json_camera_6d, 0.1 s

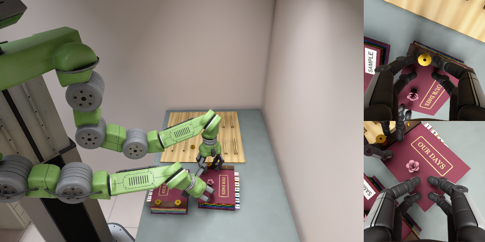R 97 285 1039, 49 42 77, 66 39 -64, 12, tips 18 -14 146, 18 14 147, -18 14 147, -18 -14 147. L 127 207 1153, 7 82 57, 97 -19 15, 30, tips 19 23 146, 18 -23 147, -18 -22 147, -18 23 147. Base. Camera 904, -7 -82 -57
{"right": {"position": [0.097, 0.285, 1.039], "rotation": [0.566, -0.820, 0.086, 0.663, 0.392, -0.638], "gripper": 0.012, "thumb": [0.018, -0.014, 0.146], "index": [0.018, 0.014, 0.147], "middle": [-0.018, 0.014, 0.147], "ring": [-0.018, -0.014, 0.147]}, "left": {"position": [0.127, 0.207, 1.153], "rotation": [-0.234, -0.547, 0.804, 0.970, -0.188, 0.154], "gripper": 0.030, "thumb": [0.019, 0.023, 0.146], "index": [0.018, -0.023, 0.147], "middle": [-0.018, -0.022, 0.147], "ring": [-0.018, 0.023, 0.147]}, "base": [0.000, 0.000, 0.000]}

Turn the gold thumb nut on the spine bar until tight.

{"right": {"position": [0.096, 0.289, 1.041], "rotation": [0.568, -0.818, 0.089, 0.664, 0.392, -0.636], "gripper": 0.012, "thumb": [0.018, -0.014, 0.146], "index": [0.018, 0.014, 0.146], "middle": [-0.018, 0.017, 0.148], "ring": [-0.018, -0.016, 0.147]}, "left": {"position": [0.134, 0.203, 1.156], "rotation": [-0.648, -0.400, 0.648, 0.758, -0.422, 0.498], "gripper": 0.030, "thumb": [0.019, 0.023, 0.146], "index": [0.018, -0.022, 0.147], "middle": [-0.018, -0.023, 0.147], "ring": [-0.018, 0.023, 0.147]}, "base": [0.000, 0.000, 0.000]}
